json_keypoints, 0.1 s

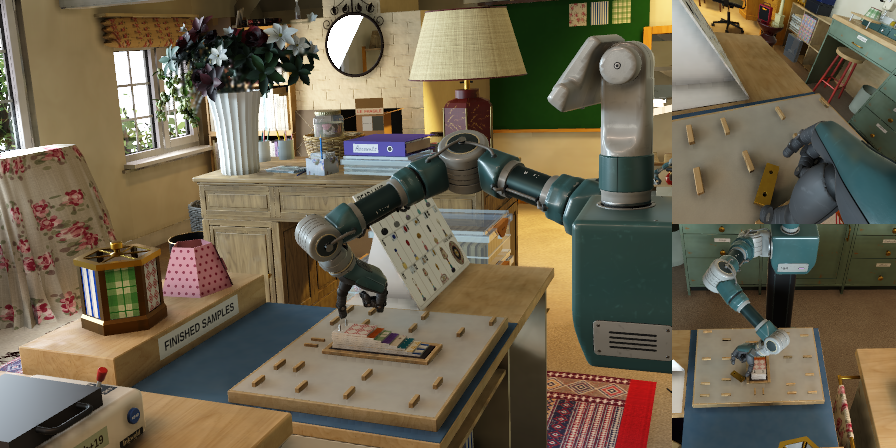R 569 -222 77, 23 -25 -94, -75 -66 0, 42, tips 15 8 124, 15 86 125, 6 44 75, -10 40 66, -21 39 60. Camera -43 1227 597, 40 -89 -21, -91 -40 -6
{"arm": {"points": [542.0, -191.9, 189.8, 592.7, -201.8, 77.1, 546.2, -243.1, 77.0], "thumb": [15.3, 7.6, 124.1], "index": [15.1, 85.9, 125.4], "middle": [6.5, 43.8, 74.6], "ring": [-9.6, 39.7, 65.7], "little": [-21.4, 39.4, 59.5]}}

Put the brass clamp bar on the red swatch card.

{"arm": {"points": [542.8, -201.6, 175.0, 593.5, -212.3, 62.4, 546.9, -253.2, 62.4], "thumb": [15.3, 7.7, 124.1], "index": [15.2, 85.9, 125.4], "middle": [6.5, 43.8, 74.7], "little": [-21.5, 39.8, 59.5]}}
